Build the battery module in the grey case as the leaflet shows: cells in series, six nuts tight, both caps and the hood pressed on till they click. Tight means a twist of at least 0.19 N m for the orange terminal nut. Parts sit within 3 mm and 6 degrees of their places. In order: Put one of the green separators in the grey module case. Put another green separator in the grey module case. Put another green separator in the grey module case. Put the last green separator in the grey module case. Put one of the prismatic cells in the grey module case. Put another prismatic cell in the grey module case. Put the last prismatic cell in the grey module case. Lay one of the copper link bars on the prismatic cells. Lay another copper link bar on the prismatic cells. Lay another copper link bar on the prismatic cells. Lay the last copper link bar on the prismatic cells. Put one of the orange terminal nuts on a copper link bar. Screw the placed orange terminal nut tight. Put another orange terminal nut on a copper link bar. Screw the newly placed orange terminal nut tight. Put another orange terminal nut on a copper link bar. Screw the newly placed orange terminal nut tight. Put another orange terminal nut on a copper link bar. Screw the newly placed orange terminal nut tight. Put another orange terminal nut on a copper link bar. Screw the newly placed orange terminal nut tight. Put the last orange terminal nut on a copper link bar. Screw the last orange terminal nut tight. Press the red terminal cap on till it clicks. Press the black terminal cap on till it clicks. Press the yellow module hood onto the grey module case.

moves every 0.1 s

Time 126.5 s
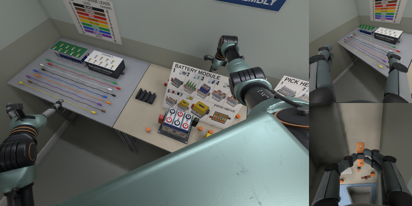C559 R590665397500600500542500591013t500485645i512514647m488515646e578590320 L389612313460537584591525532126t500575645i512426647m488426647e425624193

R501475497
R501461496
R498453495
R496446493
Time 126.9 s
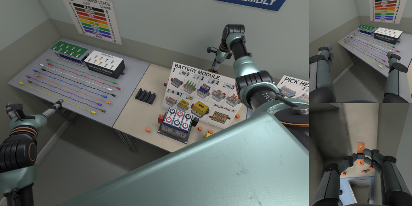C559 R590648396500600500542500591013t500485645i512514647m488515646e583592317 L388612313460537584591525532126t500575645i512426647m488426647e424624193

R494442489
R491442483
R488446476500499500500
R484454468503499500500
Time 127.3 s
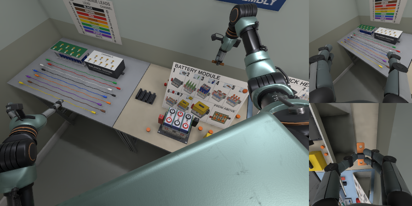C559 R586626389501600501541498591013t500485645i512514647m488515646e592590313 L388612313460537584591525532126t500575645i512426647m488426647e425624193

R481462462505500499500
R477472456505500499500
R474481451503499500500
R471491448498499502500
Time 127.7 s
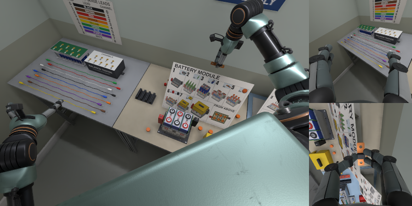C559 R576616371503600508540491591013t500485645i512514647m488515646e608585302 L388612313460537584591525532126t500575645i512426647m488426647e424624193

R471499448493500503500
R470506448492500500500
R471510449493500497500
R471516450t500506498i500494498
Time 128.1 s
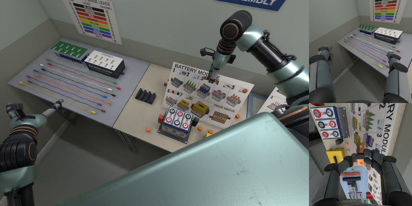C559 R564619350505600499540499592013t500485645i512514647m488515646e614582296 L388612314460537584591525532126t500575645i512426647m488426647e424624193

R473521451499500500500
R476529452500499502500
R479535457501499504500
R482542465500500504500
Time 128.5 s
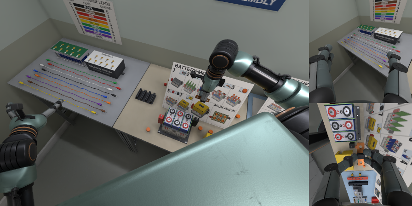C559 R554632332502600500539499592013t500485645i512514646m488515646e617585288 L388612314460537584591525532126t500575645i512426647m488426647e424624194

R484548471500500503500
R489547481
R493544488
R496536492
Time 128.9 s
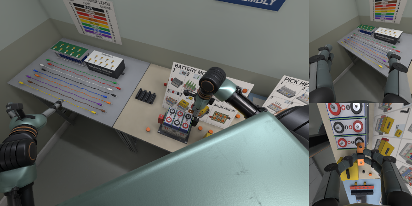C559 R550652325500600499539501592013t500485645i512514646m488515646e606606271 L388612314460537584591525532126t500575645i512426647m488426647e424624194

R499526495
R500513498
R500505499
hold
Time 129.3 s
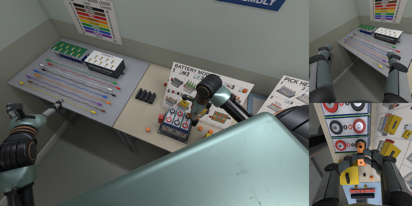C559 R550657324500600500539500592013t500485645i512514646m488515646e601611266 L388612314460537584591525532126t500575645i512426647m488426647e424624194

hold
hold
R502500498501499500500
R503501498501498500500
R502502498
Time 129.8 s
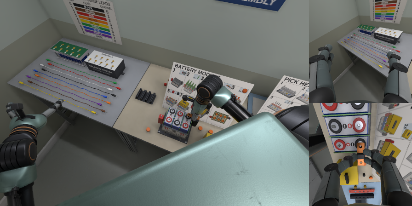C559 R550658324500600500538499593013t500485645i512514646m488515646e602610265 L388612314460537584591525532126t500575645i512426647m488426647e425624194

R500503499
R500504499
R500504499
R500505498
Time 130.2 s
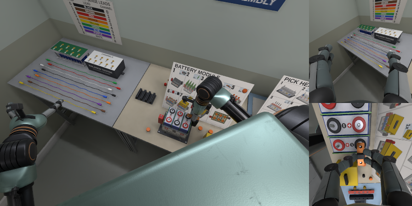C559 R550660324500600500537500593013t500485645i512514646m488515646e602611264 L388612314460537584591525532126t500575645i512426647m488426647e424624194

R500505499
R500505499
R500504499
R500503499
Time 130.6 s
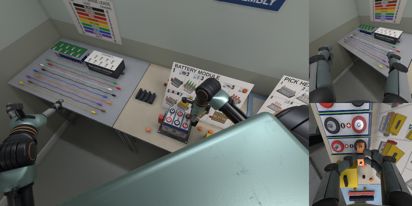C559 R550662324500600500537500593013t500485645i512514646m488515646e600613263 L388612314460537584591525532126t500575645i512426647m488426647e424624194

hold
hold
hold
R501500499t500503499i500497499m500497499
R500499499t500501500i500500501m500500501
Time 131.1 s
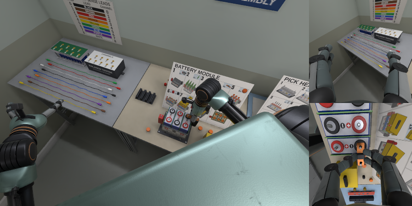C559 R550662324500600501537499593013t500484646i512514646m488515646e600613263 L388612314460537584591525532126t500575645i512426647m488426647e425624194

R500499499t500499500i500502500m500502500
R500498499t500497500i500503500m500503500
R501493499t500496499i500504499m500504499
R501486499t500501500i500499500m500499500
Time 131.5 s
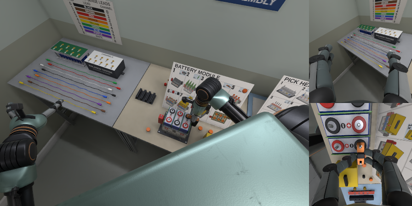C559 R550660324500600501537499593020t500481645i512517646m488518646e601612263 L388612314460537584591525532126t500575645i512426647m488426647e425624194

R500478499500497500500t500496500i500505500m500504500
R500474499500495500500t500496500
R500475499500494500500i500505500
R500482498499495500500
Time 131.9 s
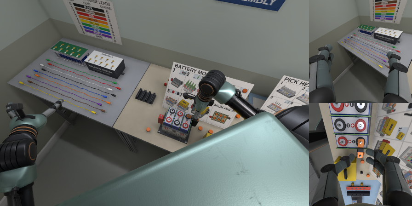C559 R550651324500600501531499595027t500478645i512521646m488521646e606607269 L388612314460537584591525532126t500575645i512426647m488426647e424624194

R500490498
R500496499500499501500
hold
hold
